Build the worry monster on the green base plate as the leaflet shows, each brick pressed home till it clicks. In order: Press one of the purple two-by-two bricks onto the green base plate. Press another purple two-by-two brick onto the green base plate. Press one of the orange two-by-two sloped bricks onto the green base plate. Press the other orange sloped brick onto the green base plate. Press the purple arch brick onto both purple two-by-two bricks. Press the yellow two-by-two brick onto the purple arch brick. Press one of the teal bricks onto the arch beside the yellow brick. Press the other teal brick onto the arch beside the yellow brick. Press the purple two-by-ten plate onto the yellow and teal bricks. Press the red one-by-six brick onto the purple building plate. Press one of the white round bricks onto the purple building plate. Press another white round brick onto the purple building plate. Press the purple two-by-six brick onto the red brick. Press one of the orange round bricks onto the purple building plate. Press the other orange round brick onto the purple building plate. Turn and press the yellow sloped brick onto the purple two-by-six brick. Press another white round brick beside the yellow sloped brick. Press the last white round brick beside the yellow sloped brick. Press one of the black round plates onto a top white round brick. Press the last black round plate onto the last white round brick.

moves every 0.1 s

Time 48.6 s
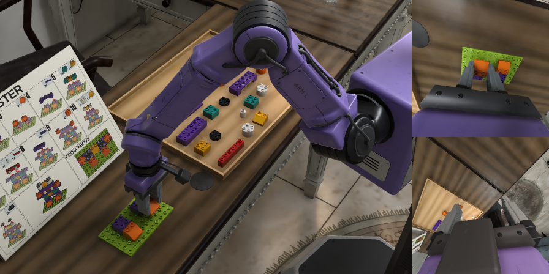C545 R572693637500600500598500520094e641652590 L464755451500600500444500417030e518637448

L500506502500499503500
L501511503500499506500
L501516503500499508500
L501516502499500509500
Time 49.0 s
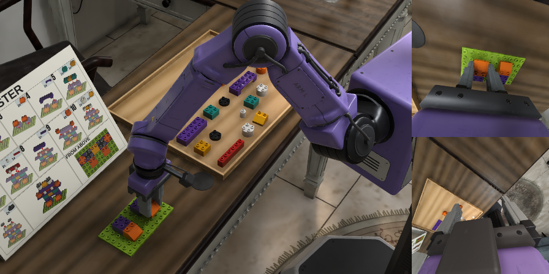C545 R572693637500600500598500520094e641652590 L464758452495600499445497417030e518637449

L501514501499500507500
L500510500
L498506500
L496503499500500499500
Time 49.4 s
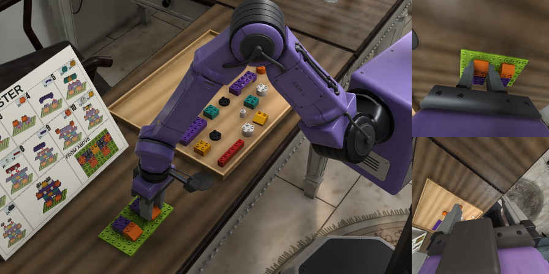C545 R572693637500600500598500520094e641652590 L464761452489599498445493417030e517638451

L496502499501500494500
L497503499502500489500
L499506500502500490500
L500509500502500493500
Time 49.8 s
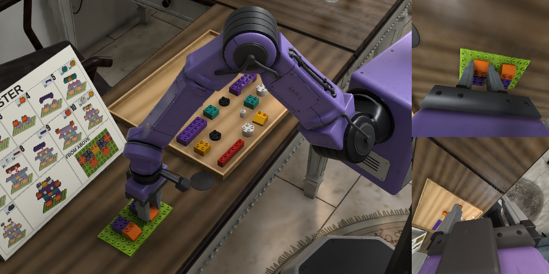C545 R572693637500600500598500520094e641652590 L463762452499600500445500417030e514640449

L500510500
L500511500
L500510500500500500500
hold
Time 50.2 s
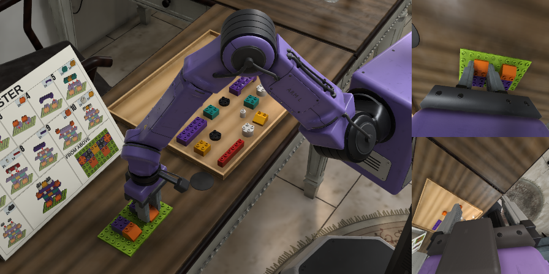C545 R573693637500600500598500520094e641652590 L463762452500600501445500417030e512641448

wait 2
L500505500
L500502500
hold
L500502500500500500511
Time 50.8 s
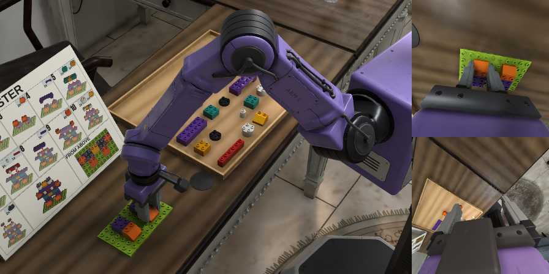C545 R572694637500600500598500520094e641653590 L463762452500600501445501417030e513641448

hold
hold
L500501500
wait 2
L501490502
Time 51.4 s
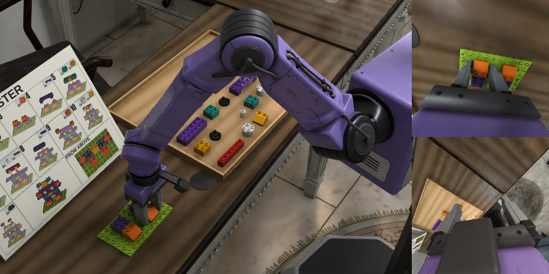C545 R572693637500600500598500520094e640652590 L463763452500600501445500417041e513641448

L504480507500502500500
L512475524500506500500
L523479543500512500500
L532487561500518500500
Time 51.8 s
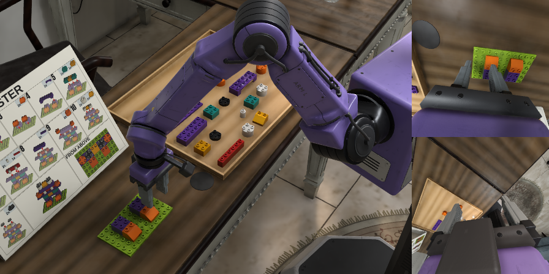C545 R572693636500600500598500520094e640652590 L467755461500600501438500421041e519636451

L536494571500523500500
L538498575500528500500
L539500576500531499500
L540500576500534499500
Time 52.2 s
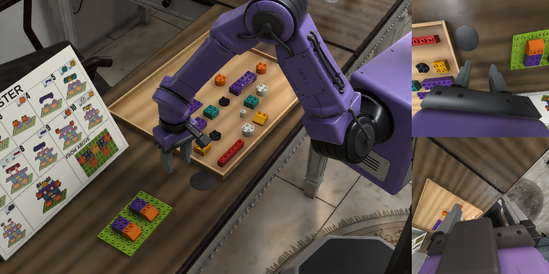C545 R572693637500600500598500520094e641652590 L480754485500600500417500444041e525633461

L540500577500536499500
L540500577500538500500
L540500578501538500500
L540500578501538500500
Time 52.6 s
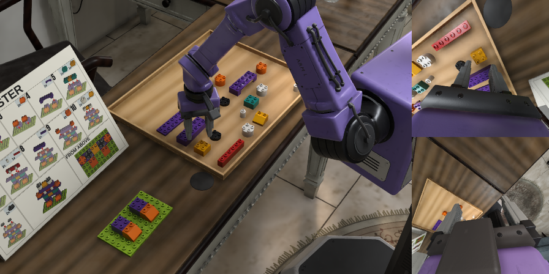C545 R572693637500600500598500520094e641652590 L491753507500600499402499478041e529634471

L540500578501538499500
L540500578501538499500
L540499578501537499500
L540499578501534500500
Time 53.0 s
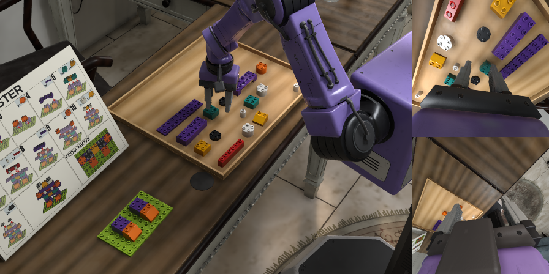C545 R572693637500600500598500520094e641652590 L506753536500600500403500526041e531638481

L540499578501532500500
L538500575501528500500
L536501571501524499500
L530504559501517499500
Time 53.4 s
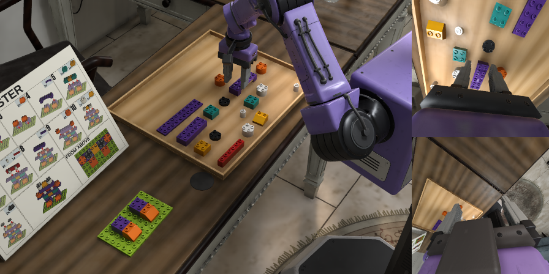C545 R572693637500600500598500520094e641652590 L518752560500600499416500554041e534646494

L523508545501512500500
L513511527
L506512513501503500500
L501510504
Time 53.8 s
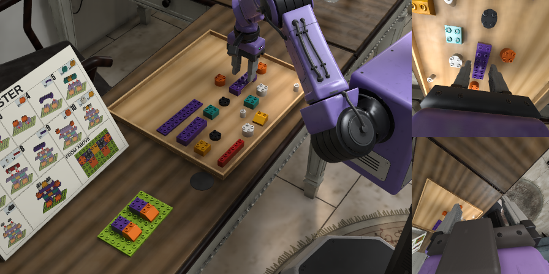C545 R572693637500600500598500520094e641652590 L523755569500600499421500561041e536653501

L500508500
L499505500
hold
hold
L500501500
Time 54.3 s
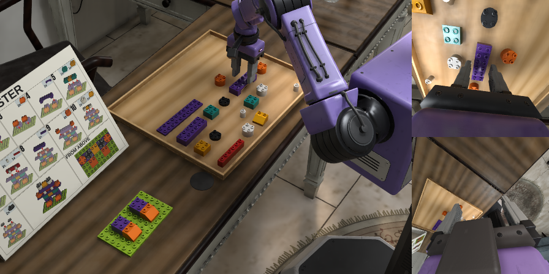C545 R572693637500600500598500520094e641652590 L523757569500600500421500561041e535654502

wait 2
L500508500
L500514500
L500518500
L500516500
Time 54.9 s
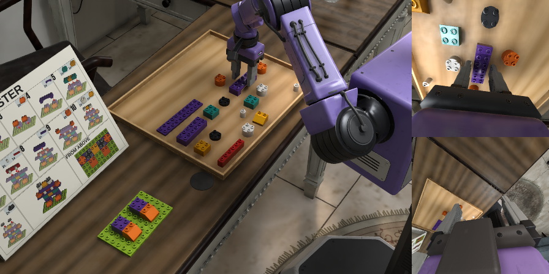C545 R572693637500600500598500520094e641652590 L523760569500600500421500561041e535656503

L500511500
L500506500500500500460
hold
L500501500
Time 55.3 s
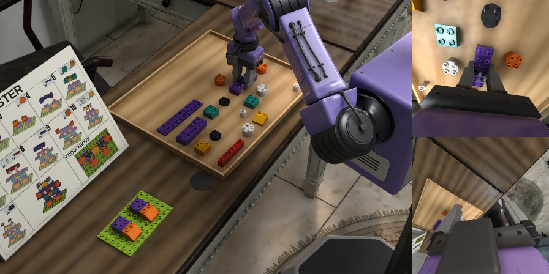C545 R572693637500600500598500520094e641652590 L523762569500600500421500561030e535657503

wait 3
L500490500
L498479497
L490471484
L481471466
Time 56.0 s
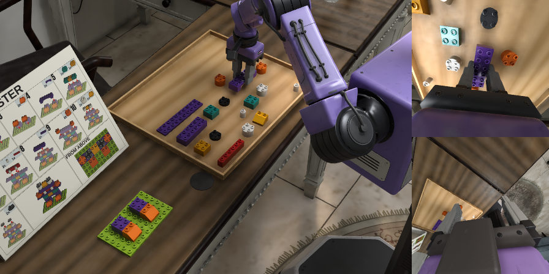C545 R572694637500600500598500520094e640652590 L522757568500600500421500561030e535654501

L470479448
L462488436e485468457
L458496430499499500500e482473455
L458500427e482477454
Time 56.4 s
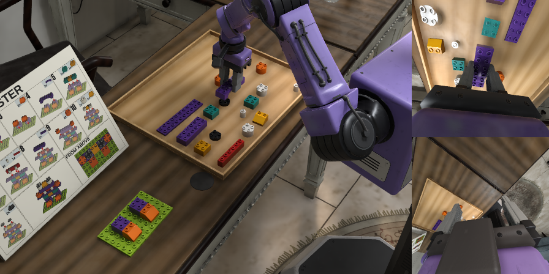C545 R572693637500600500598500520094e640652590 L513751552500600501421500561030e530643488

L458500427499498500500
L458501426
L457500426499498500500
L457501426
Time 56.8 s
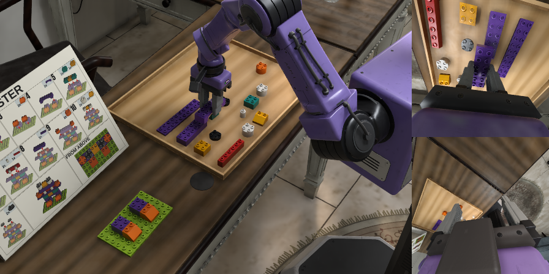C545 R572693637500600500598500520094e640652590 L497751526500600501419500559030e523638472

L457501427499498500500
L457501427
L457500427
L457500426499499500500
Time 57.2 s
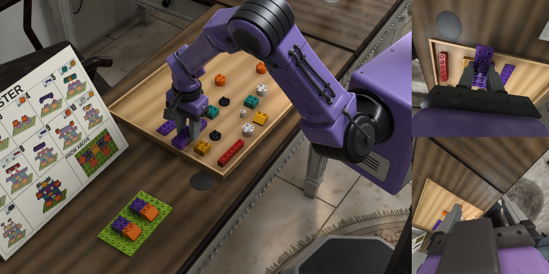C545 R572693637500600500598500520094e641652590 L483751502500600501418500558030e518637455

L457501426499498500500
L457501426
L457501426
L457501427499499501500e498508462
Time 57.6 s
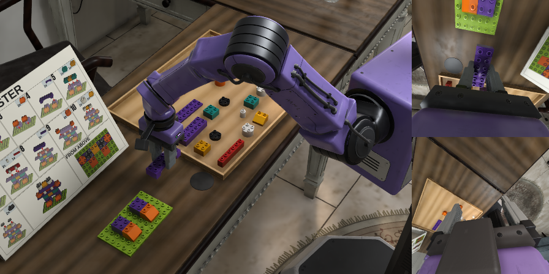C545 R572693637500600500598500520094e641652590 L469750478501600501418500557030e516639438

L459502428e499506477
L461502433499499501500e499504490
L468504444e497503500
L476507458e494504503
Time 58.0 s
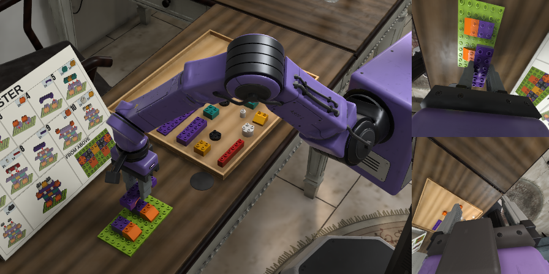C545 R572693636500600500598500520094e641652590 L456751456500600501417500556030e515641432

L485511475e493504507
L492513488e494504508
L498511496e496502507
L499507499e498501504
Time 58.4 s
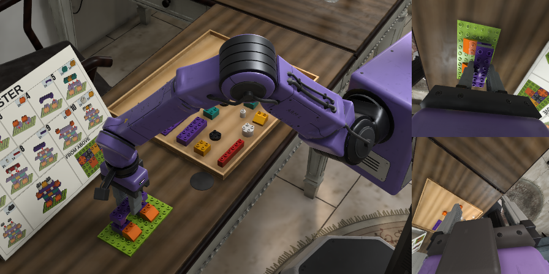C545 R572693637500600500598500520094e641652590 L452754450500600500417500556030e512643434

hold
hold
hold
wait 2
L500503500500499500500
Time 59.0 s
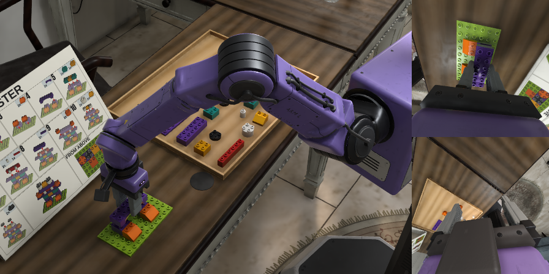C545 R572693637500600500598500520094e641652590 L452755450500600500417500556030e512643435

L500506500
L500507500
L499507500
L499505499
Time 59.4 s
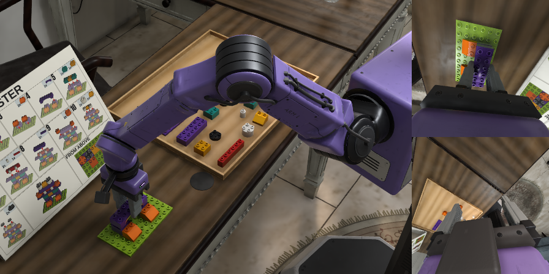C545 R572693637500600500598500520094e641652590 L452757450500600500416500555030e511644435

L499504498
L501502498
L503502499
L503502502
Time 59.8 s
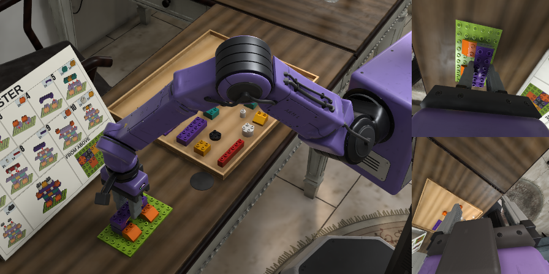C545 R572693637500600500598500520094e641652590 L452757450500600500417500555030e511644434

L502502504
L498502503
L496503501
L497506499
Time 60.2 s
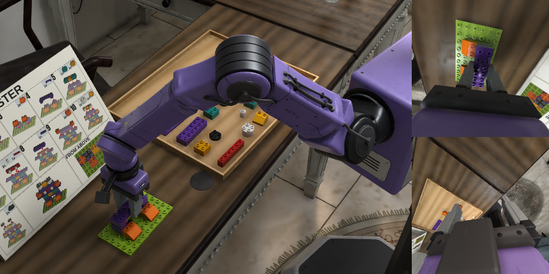C545 R572693637500600500598500520094e641652590 L452757450500600500416500555030e510645435

L500510499
L501512499
L501514499
L501514499500499499500
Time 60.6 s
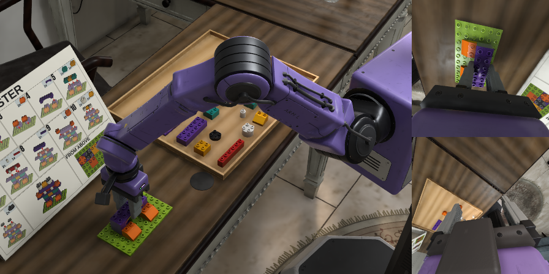C545 R573693637500600500598500520094e641652590 L452758450499600500417500555030e510645435

L501515499
hold
L501516499
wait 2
L501509499
L501503499
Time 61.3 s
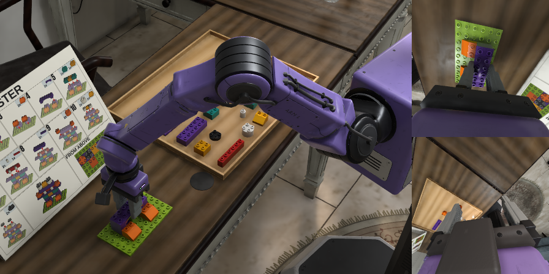C545 R573694637500600500598500520094e641652590 L452758450499600500417499555030e509646435

L501502499
L501502499500500499511
hold
hold
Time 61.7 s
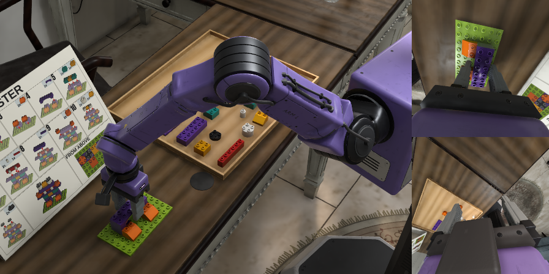C545 R572693637500600500598500520094e640652590 L452758450500600500417500555041e510645435

hold
hold
hold
L501491501
L503482504
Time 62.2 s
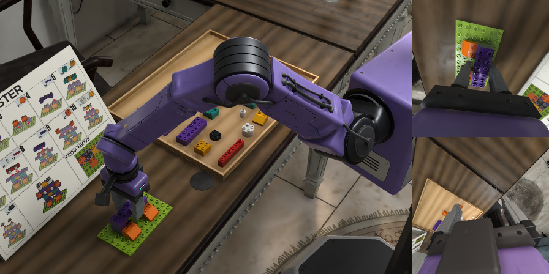C545 R572693637500600500598500520094e641652590 L452758450500600500416500555041e510645435

L514476518
L526480533
L539488549500501500500
L545496558
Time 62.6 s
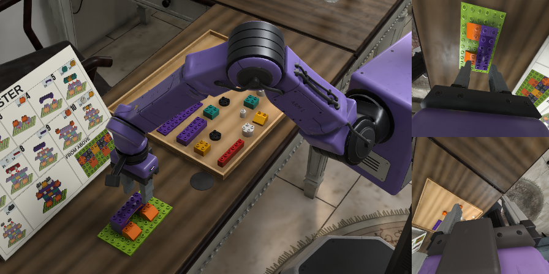C545 R572693636500600500598500520094e640652590 L459750459500600500417500555041e516638439

L548502562500502500500
L549504563
L550505564500502499500
L550504564501502499500
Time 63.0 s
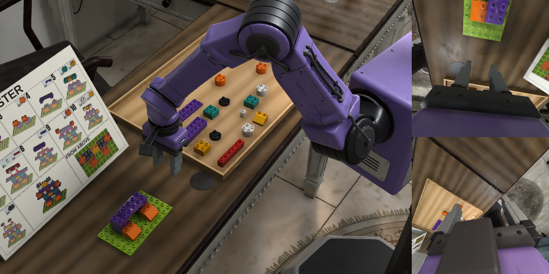C545 R572693637500600500598500520094e641652590 L475751479500600500418500557041e522633451

L549505561
L545505557501502500500
L537508546
L527510535
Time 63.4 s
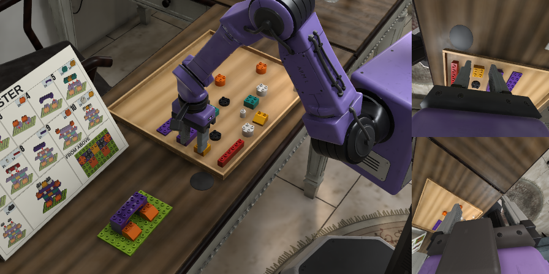C545 R572693637500600500598500520094e641652590 L490752498499600500419500559041e528632463

L516513521
L508513511
L502511503
L500508501
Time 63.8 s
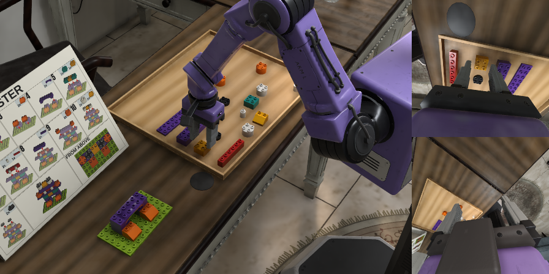C545 R572693637500600500598500520094e641652590 L494755504500600500419500559041e528634468

hold
hold
hold
hold
L500508500
